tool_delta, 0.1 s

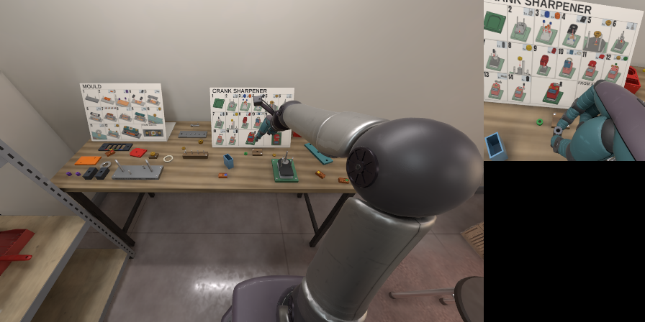R 67 442 589, -45 88 12, 28 1 96, 2, tips 16 34 124, 16 57 125, 7 44 66, -10 42 59, -21 41 53. Base. Head 0 45. Camera 1417, 0 71 71, 100 0 0

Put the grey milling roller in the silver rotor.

R435522471503500493498t500504499i501496499m500500500r500500500l500500500 B500500500
